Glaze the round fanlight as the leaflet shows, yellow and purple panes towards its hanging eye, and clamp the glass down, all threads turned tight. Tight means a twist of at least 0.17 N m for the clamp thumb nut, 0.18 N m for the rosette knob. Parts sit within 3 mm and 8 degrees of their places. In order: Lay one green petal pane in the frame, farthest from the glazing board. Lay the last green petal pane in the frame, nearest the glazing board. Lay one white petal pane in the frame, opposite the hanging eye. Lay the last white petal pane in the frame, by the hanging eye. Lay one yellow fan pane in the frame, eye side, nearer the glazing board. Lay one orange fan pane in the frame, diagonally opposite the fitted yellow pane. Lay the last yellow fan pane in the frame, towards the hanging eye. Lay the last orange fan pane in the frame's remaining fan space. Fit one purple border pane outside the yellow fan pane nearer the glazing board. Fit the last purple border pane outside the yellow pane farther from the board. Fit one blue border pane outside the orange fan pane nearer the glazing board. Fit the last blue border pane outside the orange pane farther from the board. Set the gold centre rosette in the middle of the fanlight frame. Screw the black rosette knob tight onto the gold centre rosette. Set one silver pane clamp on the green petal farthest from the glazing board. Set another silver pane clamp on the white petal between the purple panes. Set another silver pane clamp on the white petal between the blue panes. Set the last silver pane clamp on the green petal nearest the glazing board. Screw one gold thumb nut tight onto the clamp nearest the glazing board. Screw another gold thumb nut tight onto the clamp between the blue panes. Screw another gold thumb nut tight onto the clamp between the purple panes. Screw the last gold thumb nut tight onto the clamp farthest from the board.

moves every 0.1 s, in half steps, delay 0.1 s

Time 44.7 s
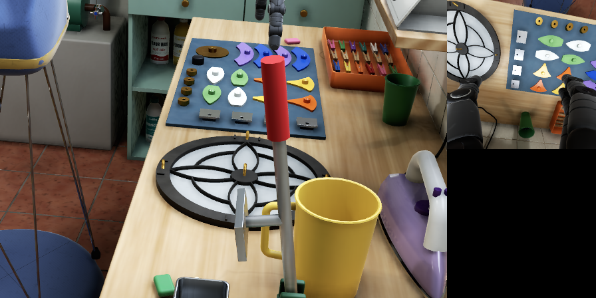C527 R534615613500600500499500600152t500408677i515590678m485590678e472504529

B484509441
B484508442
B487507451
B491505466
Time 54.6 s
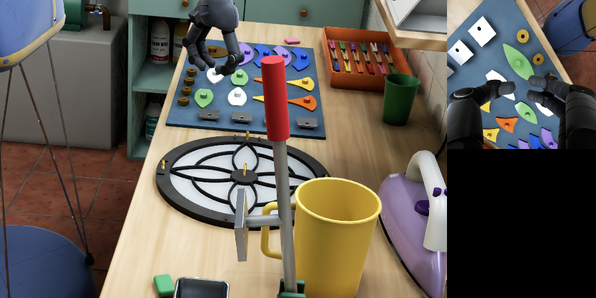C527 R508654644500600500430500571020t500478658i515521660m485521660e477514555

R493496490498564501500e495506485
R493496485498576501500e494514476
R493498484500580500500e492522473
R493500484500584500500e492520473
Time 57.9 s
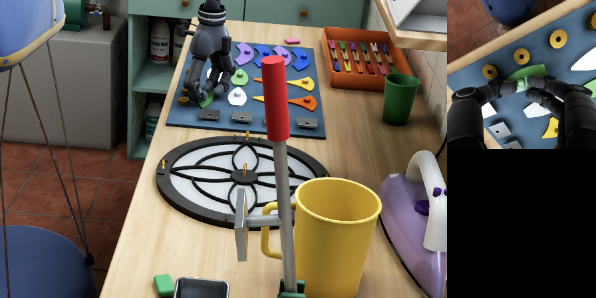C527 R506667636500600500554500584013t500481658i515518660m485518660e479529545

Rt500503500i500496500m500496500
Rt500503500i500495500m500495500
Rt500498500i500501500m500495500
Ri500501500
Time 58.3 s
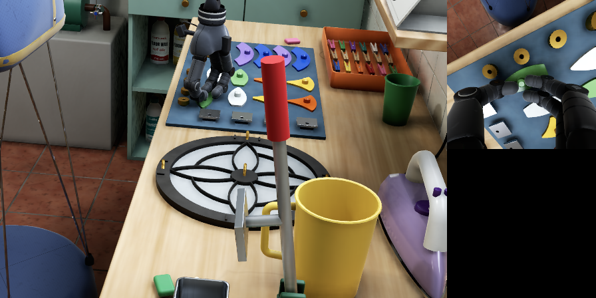C527 R506667636501600500554500584007t500483659i515514660m485512660e479529545

Rm500495501
Rt500502499i500498499m500500499
Rt500505499i500496499m500499499
Rt500507497i500494497m500498497
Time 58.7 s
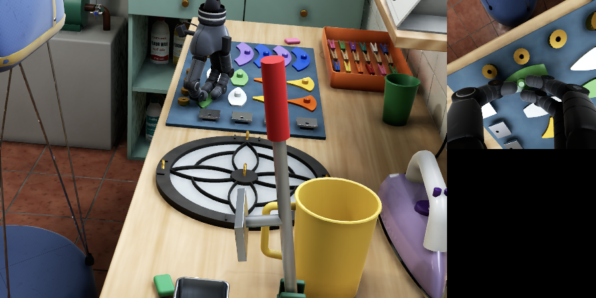C527 R506667636500600500554500584007t500482658i515515660m485509660e479529545

Rt500506497
Rt500506497i500494497m500497499
Ri500493497
hold
Rt500506497
Ri500492497
R499496503
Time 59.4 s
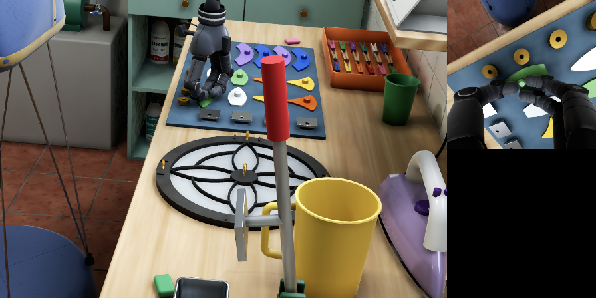C527 R506667636500600500554500584003t500484658i515515660m485506658e479529545

R499492503
R498480501e492488497
R497468499e487478495
R499456492e478474486
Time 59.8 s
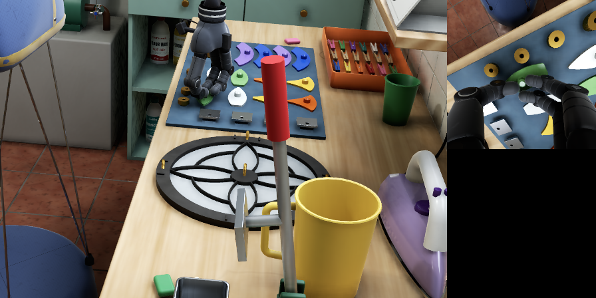C527 R506664636501600500554500584003t500485658i515515661m485506658e478528545

R503450477501502502500e466474474
R508458446
R515468416
R518480393e433502425
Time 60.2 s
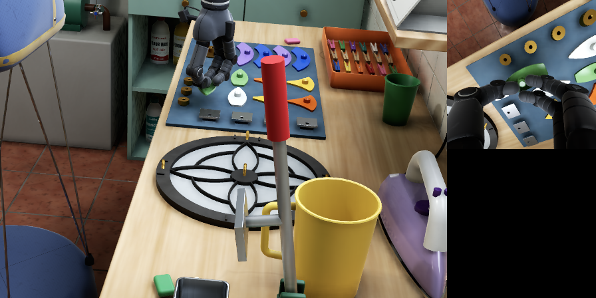C527 R507656627500600501555499584003t500485658i515515661m485506658e471522539

R520484384497502499500e430502428
R522486378e428508427
R520486379498502501500e428510434
R520488379e432510441
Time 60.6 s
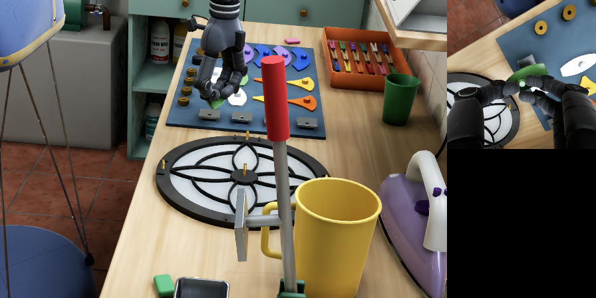C527 R512653602500600501555499583003t500485658i515515661m485506658e456523523

R520490379e433512445
R521494381497502499500e441516452
R521500381e447518456
R520506379497502499500e454524461
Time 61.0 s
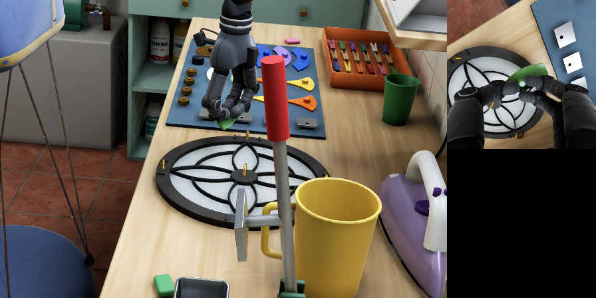C527 R517652576500600501556499583003t500485658i515515661m485506658e441525511

R520508379e456522465
R520510379497502499500e463524471
R521508381e467544466
R519512386497502499500i500491496m500499500e472550467
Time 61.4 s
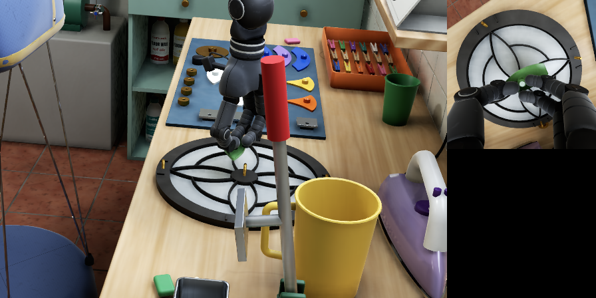C527 R521654550500600501557499582003t500485658i515515661m485506658e431529504

R516516399e481538478
R514522428e496522491
R508526459
R504524485
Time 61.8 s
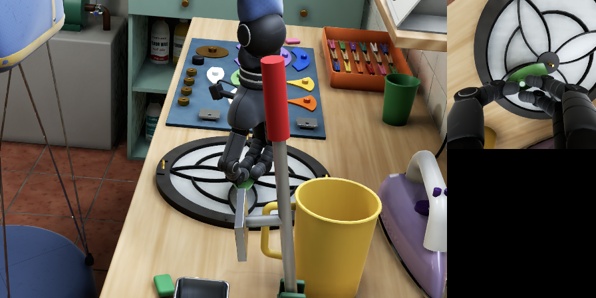C527 R524659530500600501558499582003t500485659i515515661m485505658e427537499

R499518498
R499506503
R499500503
hold
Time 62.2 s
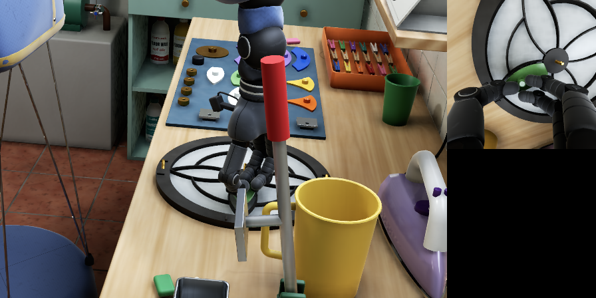C527 R525662529500600500558500582003t500485659i515515661m485505658e427539498

hold
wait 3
R496500502
R498504501
R497508499500502500500
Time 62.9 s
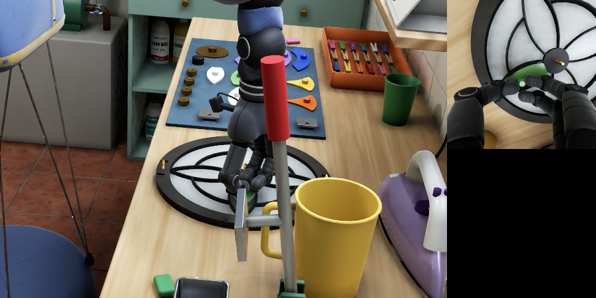C527 R525663529500600500558500582003t500485659i515515661m485505658e427539498

R498512501
R496512502
R496508502t500506498i500490495e502522495
R498504501e499528492
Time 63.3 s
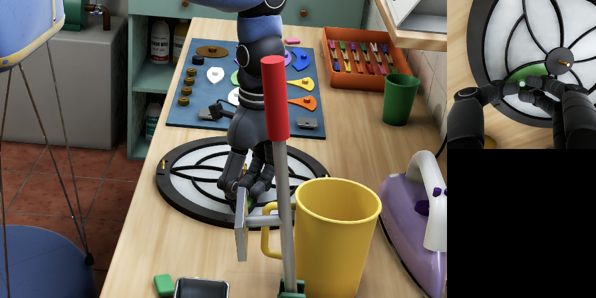C527 R525666529500600500558500581003t500485659i515515661m485505658e428541498

R498502501e499528492
R499500503
hold
hold
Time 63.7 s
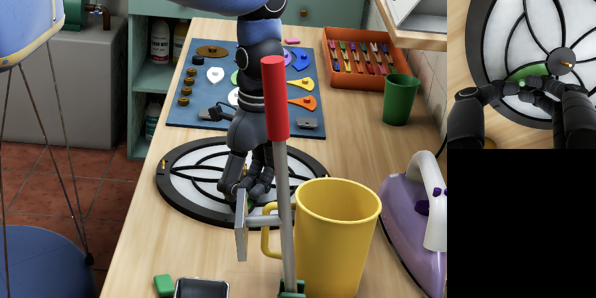C527 R524667528500600500558500581002t500485659i515515661m485505658e427545496

Rt500503498i500495497
Rt500500499i500499500
Rt500498500i500502500m500502500
Rt500497500i500503500m500503500
Rt500496500i500505500m500505500
Rt500493500i500508500m500512501
Rt500495499i500504499m500512501
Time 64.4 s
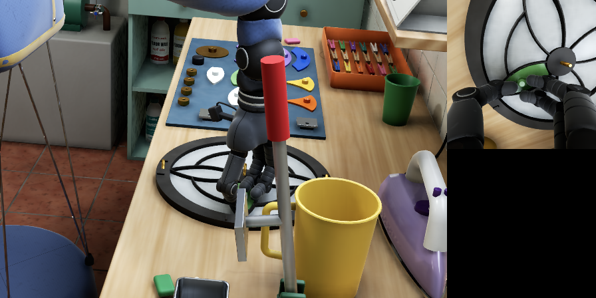C527 R524667528500600500558500581009t500481659i515518661m485508658e427545497

Rt500497500i500501499m500510502
hold
Rt500501500
hold
hold
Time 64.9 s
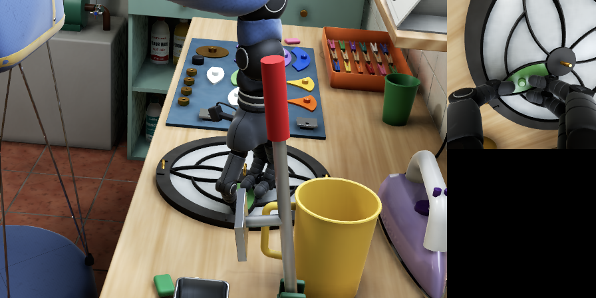C527 R524667529500600500558500581019t500478659i515521660m485520660e427545497

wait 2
R499486503
R499474503
R499458507
R499448518500502500500
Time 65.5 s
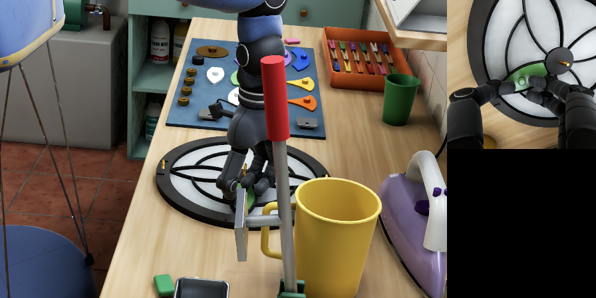C527 R524665529500600500558500581019t500478659i515521660m485520660e427544496

R499450547500504500500
R500462577500508500500e525480517
R502476607500510500500e543480527
R501484624500512500500e554486533
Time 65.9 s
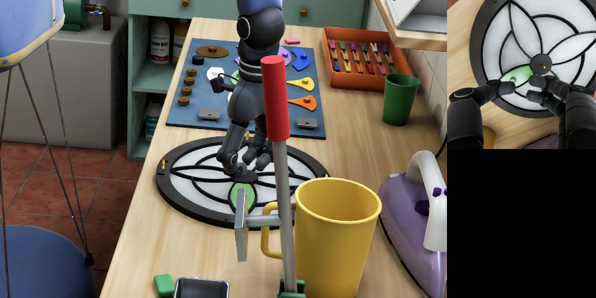C527 R525656537501600500561500579019t500478659i515521660m485520660e428540498

R500488636501512502500e560492535
R501486633501514502500e564490539
R501488633502514499500e566490545
R501490633502512499500e564492545
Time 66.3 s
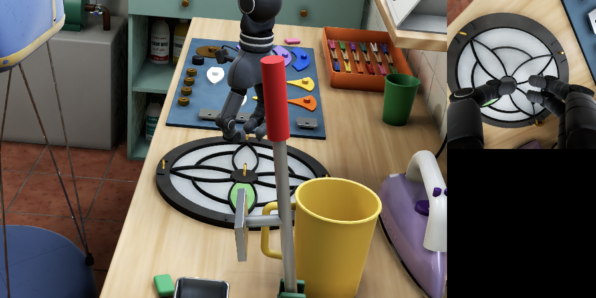C527 R525653564500600499568501573019t500478659i515521660m485520660e440536506

R499488634503512501500e570494552
R501490633503514501500e571496556
R501494633502514499500e572494562
R501500633500512500500
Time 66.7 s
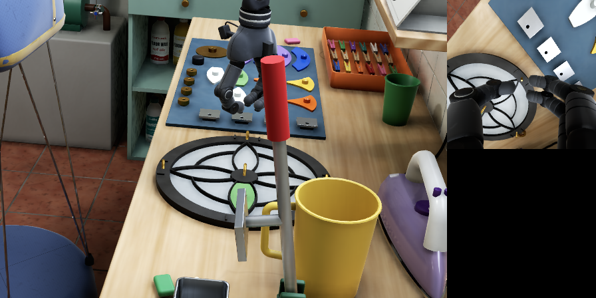C527 R525651592500600500575500566019t500478659i515521660m485520660e455533518

R501502633500512500500
R501504633502512499500e573508574
R498506632503514501500e570506578
R499506634503514501500e569508585
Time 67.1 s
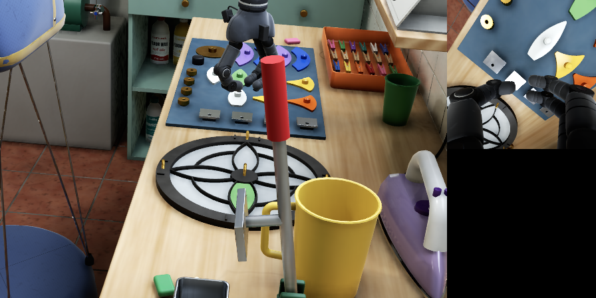C527 R526652620500600499581500559019t500478659i515521660m485520660e472532534

R501506633502512499500e566512589
R501508633502512499500e564514594
R502506626502512499500e558518590
R500510621502512499500e554522590
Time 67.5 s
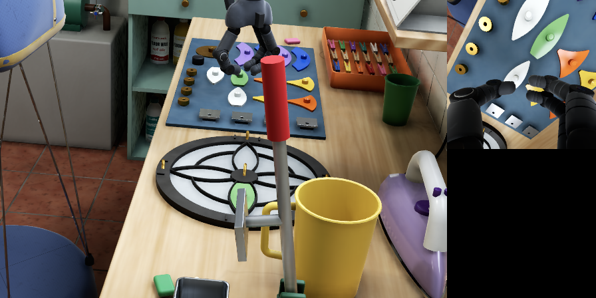C527 R526654648500600500586500550019t500478659i515521660m485520660e486533555

R499520595502510499500e542524573
R499524566502506499500
R500524533
R499518512
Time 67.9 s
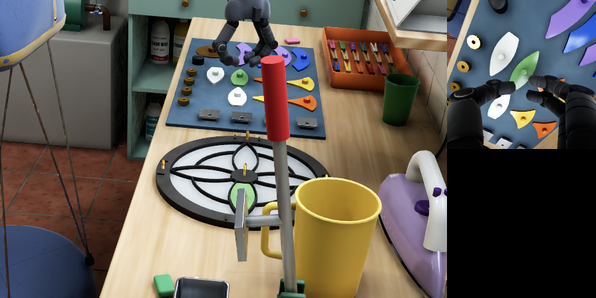C527 R527658669499600500590501544019t500478659i515521660m485520660e496537572

R498510501
R498502501499500498500
hold
hold
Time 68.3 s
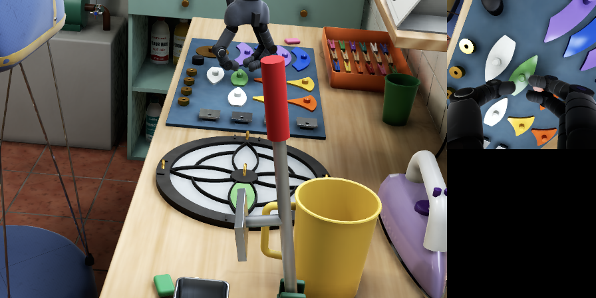C527 R527661670500600500590500544019t500478659i515521660m485520660e497539573

hold
hold
hold
R499502503
R499506503500502500500
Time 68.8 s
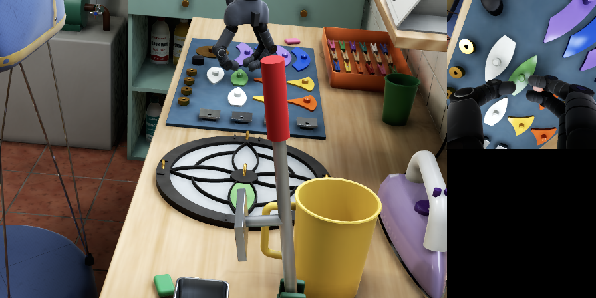C527 R527661670500600500590500544019t500478659i515521660m485520660e497539573

R498514501
R498518501
R496518502
R497514503
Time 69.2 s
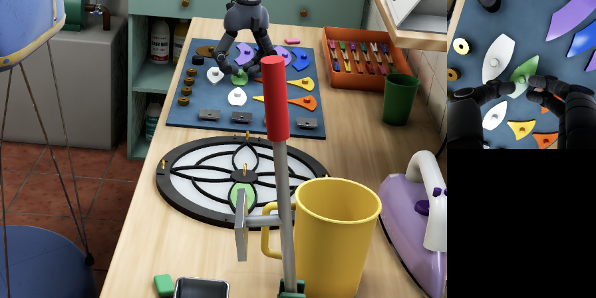C527 R527665670500600500590500543019t500478659i515521660m485520660e498541573

R499508503500502500500
R499502503
R499500503500500500500
Rt500504500i500495500m500496501
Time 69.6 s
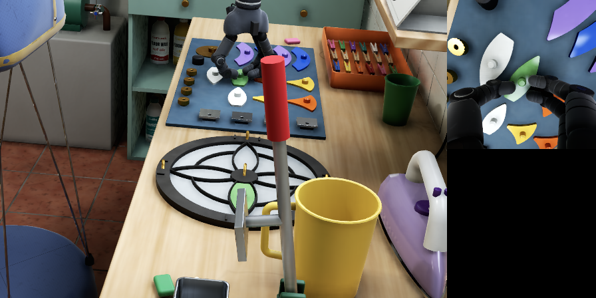C527 R527667670500600500591500542019t500478659i515521660m485520660e498543573

Rt500505500
Rt500505500i500495500m500495500
Rt500504500i500494500m500494500
Rt500503500i500494500m500494500
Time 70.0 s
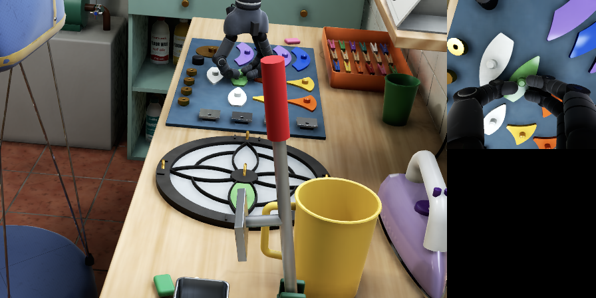C527 R527667670500600500590500543010t500483659i515516661m485516660e498543573

Rt500498500i500499500m500495500
Rm500494500
Rt500501499i500497498m500499499
Rt500505498i500495498m500499498
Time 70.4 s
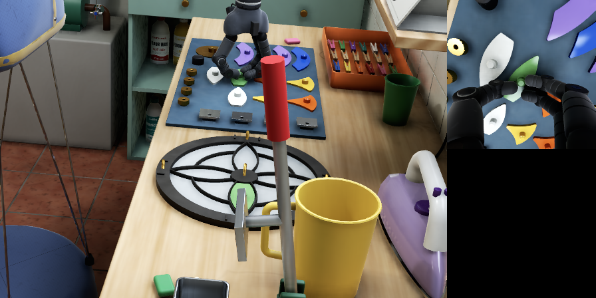C527 R527667670500600500590500543007t500482659i515515661m485509661e498543573

Rt500507497i500493497m500498497
hold
Rt500506497i500493497m500497499
hold
Rt500507497
Ri500492497
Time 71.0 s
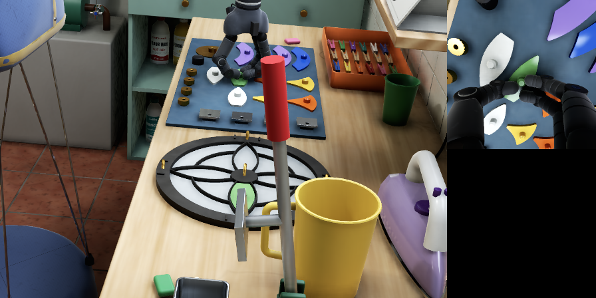C527 R527667670500600500590500543003t500484659i515515661m485506658e498543573

hold
R499496503
R499492503
R498482501
R497468499e492478497
R499456492
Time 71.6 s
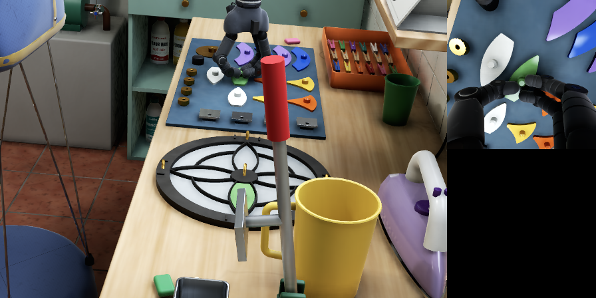C527 R527665670500600500590500543003t500484659i515515661m485506658e498542573

R499450478
R498458448
R500470417e461482428
R500480394e451486410
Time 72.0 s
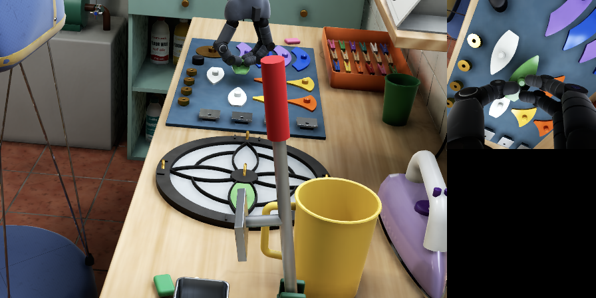C527 R527656664500600500590500543003t500484659i515515661m485506658e493536567

R500482384e445492407
R498484380e441498404
R498486378498502501500e438502407
R499488377e434498411
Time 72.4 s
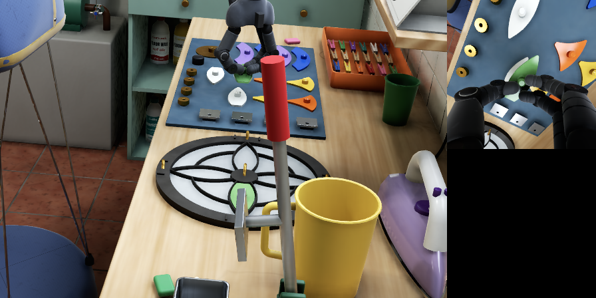C527 R527653640500600501590500543003t500484659i515515661m485506658e482533547

R499492382e433494420
R500496379e431474435
R500502379e431476439
R499506377e434500436
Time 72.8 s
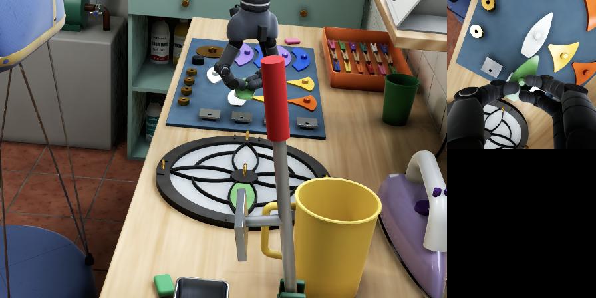C527 R527652613500600501591500542003t500484659i515515661m485506658e467531530

R498508378e435516435
R499510377498502501500e437518438
R499510382e440518446
R499514395e452520456
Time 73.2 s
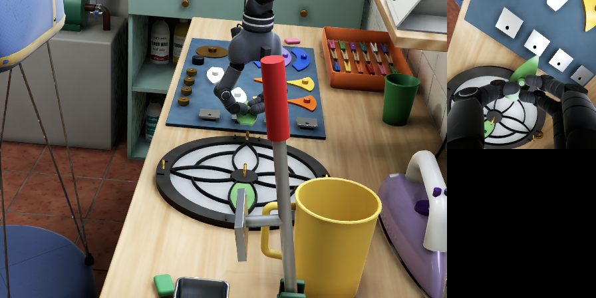C527 R527654587500600501591500541003t500484659i515515661m485506658e453532517

R499520415
R500528447e481540471
R499534474e494540481
R499528492e504526494
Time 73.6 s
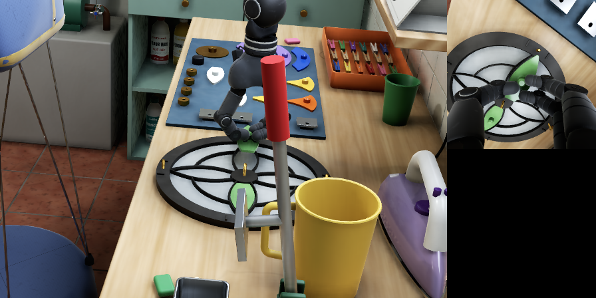C527 R527659568499600501591500541003t500484659i515515661m485506658e445537509

R498518501e503514497
R498506505499500498500e501508497
hold
hold
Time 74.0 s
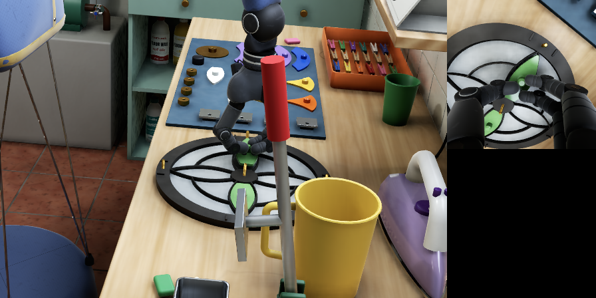C527 R527664567500600500591500541003t500484659i515515661m485506658e445540508

hold
hold
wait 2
R496500502500502500500
R496502502
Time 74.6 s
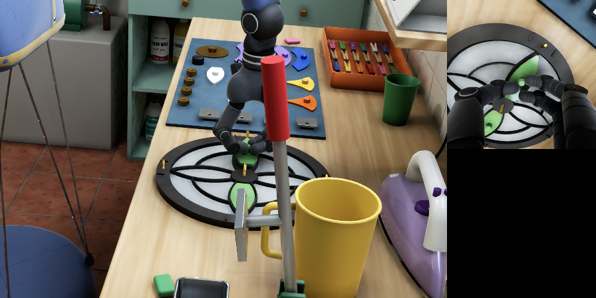C527 R527664567500600500591500541003t500484659i515515661m485506658e445540508

R496506502500502500500
R496506502
R498508501
R498506501
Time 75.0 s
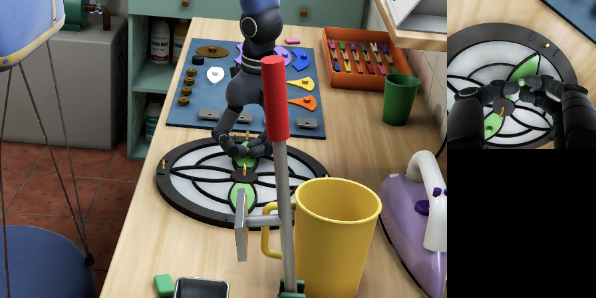C527 R527666567500600500592500540003t500484659i515515661m485506658e445541507

R499504503
R499500503
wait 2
Rt500503498i500495498
Rt500500501i500499500
Rt500498500i500502500m500502500
Rt500497500i500503500m500503500
Rt500496500i500504500m500505500
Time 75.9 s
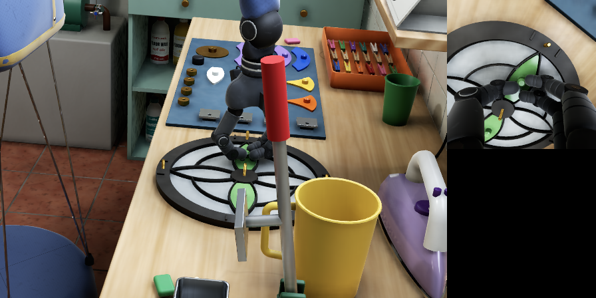C527 R527667567500600500592500540004t500484660i515515662m485506658e445542507

Rt500493499i500507499m500511501
Rt500496499i500507499m500511502
Ri500506499m500509502
Ri500504499
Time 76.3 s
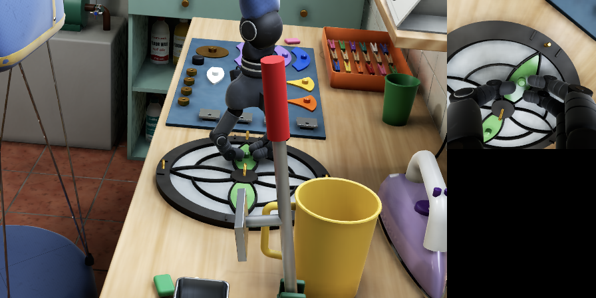C527 R527667567500600500592500540017t500478659i515521660m485515658e445542507

Rm500503501
Ri500501500
Ri500498500
hold
Ri500497500m500502501
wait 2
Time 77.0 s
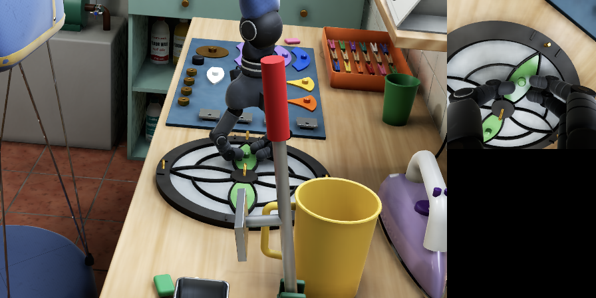C527 R527667567500600500592500540020t500478658i515522660m485520660e445542507

R499490503
R499478503m500502501
R498462505m500501500
R498452510m500499500e495478504
R496452530m500499500e506474513
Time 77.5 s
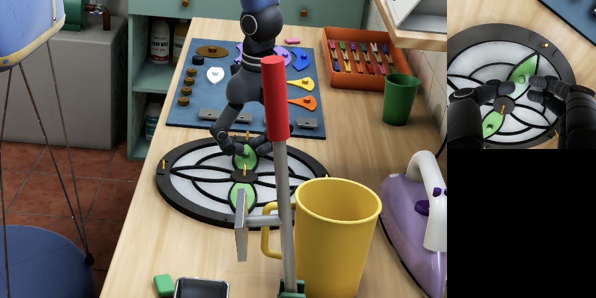C527 R527663567500600500592500540021t500478659i515521660m485521660e444541507

R497458556
R497470587
R498480608500498500500e552486542
R495486621500496500500e561486553
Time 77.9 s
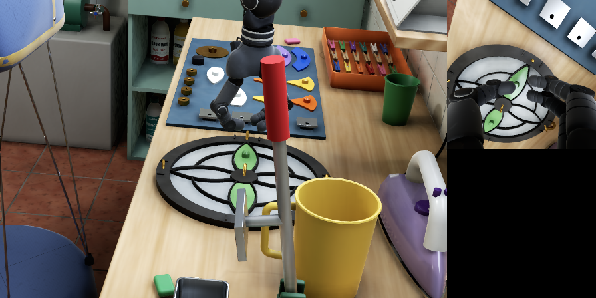C527 R527655577500600500592500540020t500478659i515521660m485521660e448535511

R494486623e562490555
R493492621501498502500e563494557
R495498621e566496563
R495504621500498500500e567504566
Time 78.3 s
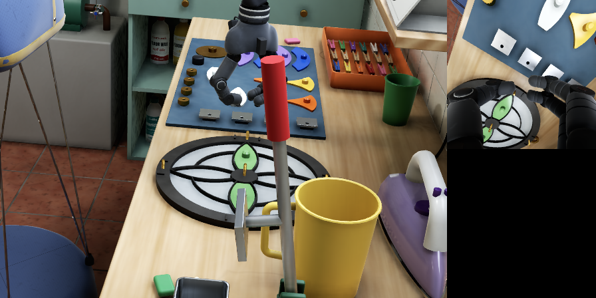C527 R526653603500600500591500542020t500478659i515521660m485521660e462532524

R495506621502496499500e564506568
R494512617e562510569
R494514604e556514565
R496520579e543516551
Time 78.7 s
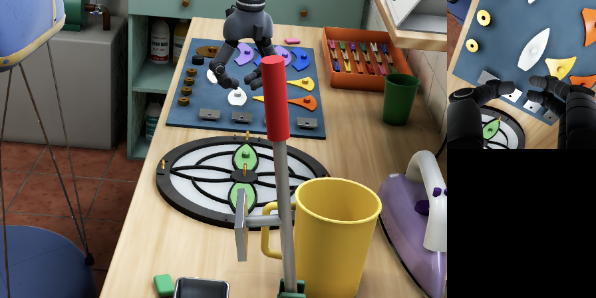C527 R525655628500600500590500543020t500478659i515521660m485521660e476531540

R498526549502498499500e529522531
R498524525
R499516507
hold
